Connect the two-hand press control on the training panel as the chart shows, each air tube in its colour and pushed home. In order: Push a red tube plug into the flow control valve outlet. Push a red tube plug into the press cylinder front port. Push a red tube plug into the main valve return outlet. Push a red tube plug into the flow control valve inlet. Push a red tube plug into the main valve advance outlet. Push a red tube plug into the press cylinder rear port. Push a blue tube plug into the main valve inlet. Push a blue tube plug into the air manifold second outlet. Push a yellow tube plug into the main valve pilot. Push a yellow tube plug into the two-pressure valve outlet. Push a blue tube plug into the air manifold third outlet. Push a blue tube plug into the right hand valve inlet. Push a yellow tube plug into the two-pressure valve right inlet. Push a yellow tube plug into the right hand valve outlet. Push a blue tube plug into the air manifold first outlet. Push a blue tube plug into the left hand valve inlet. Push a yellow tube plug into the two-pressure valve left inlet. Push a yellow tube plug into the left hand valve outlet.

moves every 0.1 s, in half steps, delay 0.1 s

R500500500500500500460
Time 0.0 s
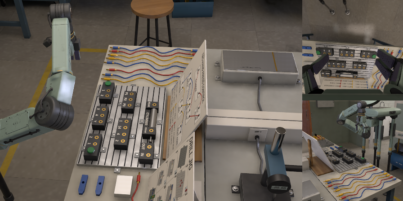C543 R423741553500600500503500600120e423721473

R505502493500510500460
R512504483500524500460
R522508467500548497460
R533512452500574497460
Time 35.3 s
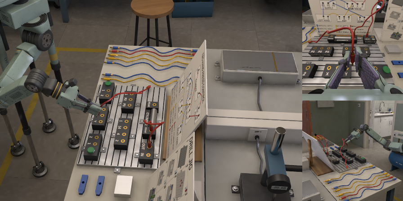C543 R445769528586551491490498400012e330792571

hold
hold
hold
R501500502
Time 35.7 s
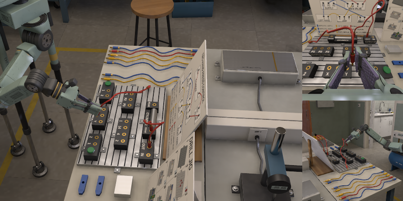C543 R445769528586551491490499400012e331792570

hold
hold
hold
R505500483498500491500
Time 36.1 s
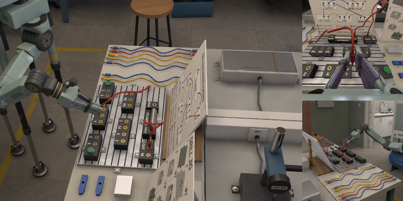C543 R445769528585551491490499400012e331792570

R512500464499500483500
R526506440500500472500
R540510426498500466500
R550518431496502467500
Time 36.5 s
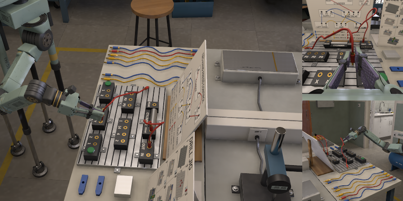C543 R451770516593535492491499400012e337800571

R555524444498502473500
R551526464499502483500
R543524480500502490500
R538524490
